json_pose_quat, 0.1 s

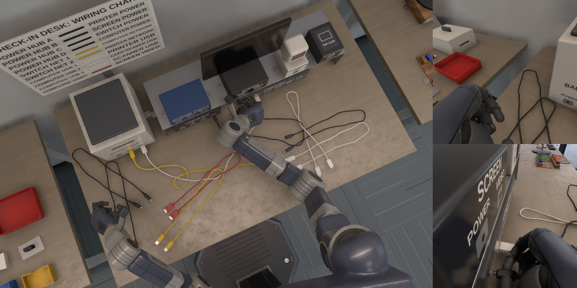R 603 -237 776, 53 -7 -85, -15 -99 -1, 0, tips 15 37 106, 18 58 110, 7 45 62, -10 43 56, -22 42 51. L 456 331 874, 38 -29 -88, -61 -79 0, 13, tips 17 -27 107, 17 -67 108, 7 -43 74, -10 -40 66, -22 -39 59. Base. Camera 302 36 1996, 17 -8 -98, -42 -91 0
{"right": {"position": [0.603, -0.237, 0.776], "rotation": [0.018, 0.958, -0.072, 0.276], "gripper": 0.000, "thumb": [0.015, 0.037, 0.106], "index": [0.018, 0.058, 0.110], "middle": [0.007, 0.045, 0.062], "ring": [-0.010, 0.043, 0.056], "little": [-0.022, 0.042, 0.051]}, "left": {"position": [0.456, 0.331, 0.874], "rotation": [0.079, 0.918, -0.311, 0.232], "gripper": 0.013, "thumb": [0.017, -0.027, 0.107], "index": [0.017, -0.067, 0.108], "middle": [0.007, -0.043, 0.074], "ring": [-0.010, -0.040, 0.066], "little": [-0.022, -0.039, 0.059]}, "base": [0.000, 0.000, 0.000]}

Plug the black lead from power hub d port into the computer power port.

{"right": {"position": [0.609, -0.236, 0.777], "rotation": [0.017, 0.957, -0.071, 0.279], "thumb": [0.022, 0.063, 0.086], "index": [0.025, 0.029, 0.086], "middle": [0.007, 0.046, 0.061], "little": [-0.021, 0.042, 0.051]}, "left": {"position": [0.457, 0.331, 0.873], "rotation": [0.078, 0.919, -0.311, 0.231], "index": [0.017, -0.068, 0.108], "middle": [0.007, -0.043, 0.075], "little": [-0.022, -0.039, 0.060]}}
